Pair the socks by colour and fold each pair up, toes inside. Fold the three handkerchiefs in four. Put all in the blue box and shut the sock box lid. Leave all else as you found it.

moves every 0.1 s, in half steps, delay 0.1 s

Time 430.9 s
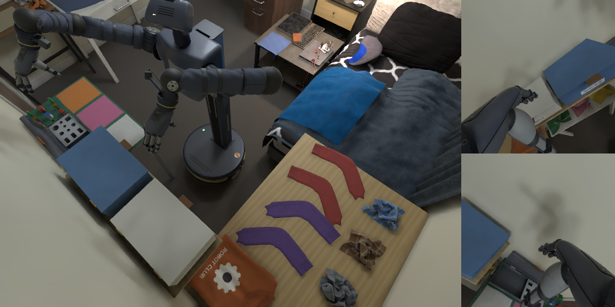C565 R318675405500600500435500424096t515488623i521606624m504606625r487607622l472604602e323675488 L434687352500600500564500577096t515512623i521394624m504394625r487393622l472396602e527657386

hold
B500500502
B500500507
B500500513
B500500520
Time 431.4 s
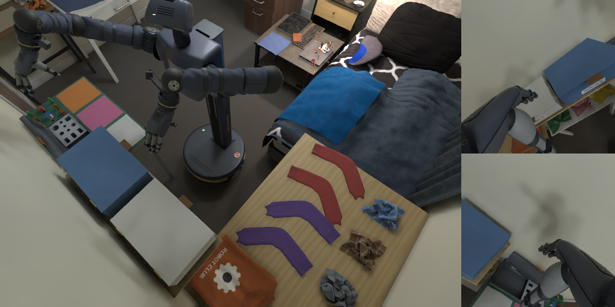C565 R319675403500600500436500423096t515488623i521606624m504606625r487607622l472604602e323675487 L436686352500600500563500577096t515512623i521394624m504394625r487393622l472396602e528657387

L503500500 B500500527
B500500534
R503500497 L503500500 B500500540
B500500545
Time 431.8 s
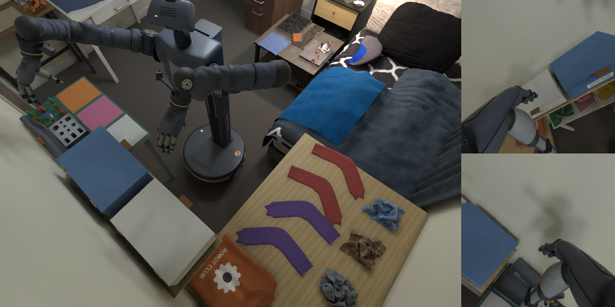C565 R328675390500600500445500417096t515488623i521606624m504606625r487607622l472604602e323675472 L450686352500600500555500584096t515512623i521394624m504394625r487393622l472396602e538657396

L503500500 B500500550
B500500556
B500500561
R503498500 B500500565
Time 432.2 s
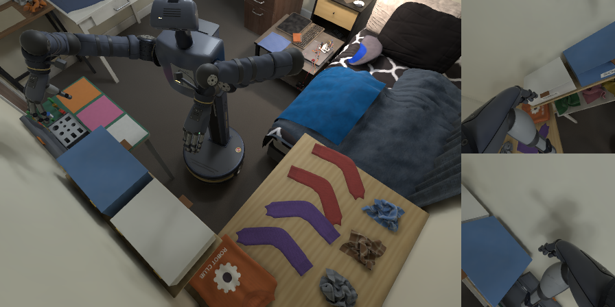C565 R342676373500600500457500410096t515488623i521606624m504606625r487607622l472604602e325675457 L468687353500600500542500591096t515512623i521394624m504394625r487393622l472396602e548657407

B500500569
B500500572
B500500575
L502500501 B500500578
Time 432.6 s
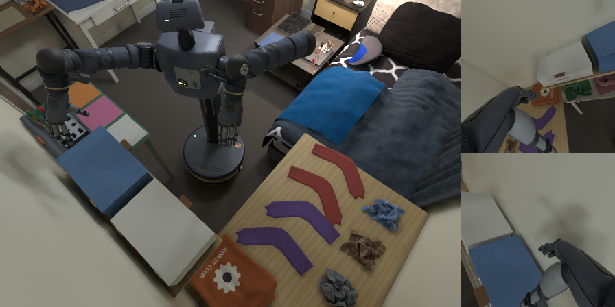C565 R368675352500600500478500403096t515488623i521606624m504606625r487607622l472604602e333674431 L495687359500600500522500598096t515512623i521394624m504394625r487393622l472396602e561657429

R502500501 B500500581
B500500582
B500500583
B500500584
